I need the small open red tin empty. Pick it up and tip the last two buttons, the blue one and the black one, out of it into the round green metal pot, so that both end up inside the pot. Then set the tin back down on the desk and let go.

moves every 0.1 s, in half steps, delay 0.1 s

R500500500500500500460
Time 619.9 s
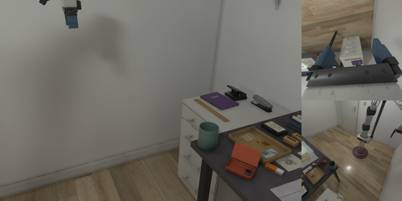C526 R413539517500600500460500592094e348457378

R509504494500500500460
R523508485500502502460
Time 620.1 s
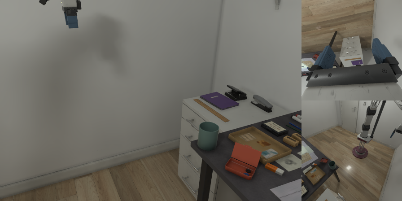C526 R413539517500600500460500592089e348457378

R543514471500504502460
R563520457501506504460
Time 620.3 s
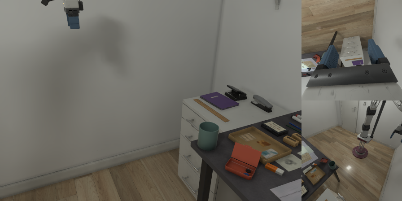C526 R416540515499600500461500592067e349457378

R577524448501508504466
R584526442501508504500
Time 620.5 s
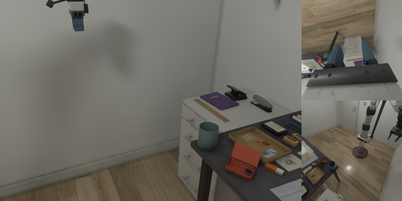C526 R423542510498600500464499593040e351457377

R588528441501510504500
R590530439501510506500
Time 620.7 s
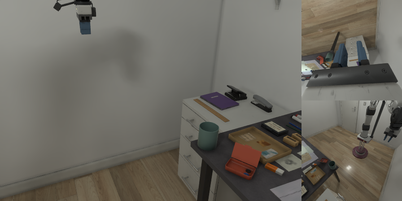C526 R432545504496600501466498594026e354457375

R590530439499508506500
R590530439499508504500
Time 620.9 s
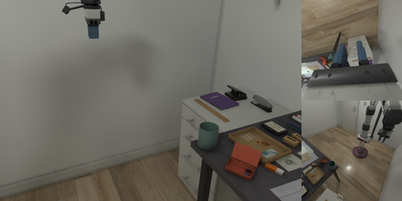C526 R442548498494600502470497595026e357458374

R588530441501510504500
R588530441501510504500
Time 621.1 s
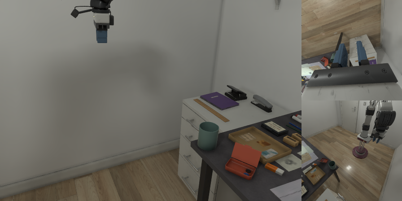C526 R453552490492600502474496596026e363459372

R588532441501510506500
R588534441499510506500
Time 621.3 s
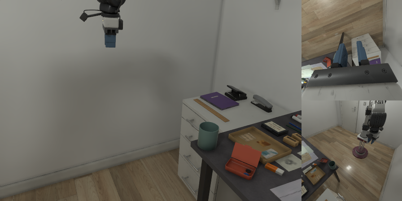C526 R460555486491600502476495597026e365459372

R588532439499510506500
R588532439501510504500
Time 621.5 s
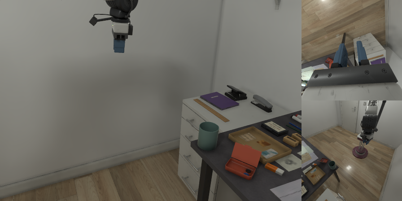C526 R472559478487599503481495598026e373462371

R588534441501512504500
R588536441501512506500
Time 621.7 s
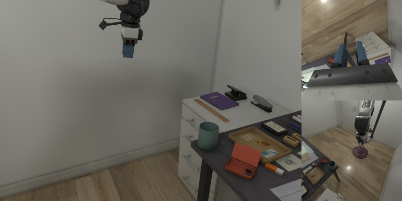C526 R481562472486599504485494599026e378463371

R588534441501510506500
R586536442501510506500
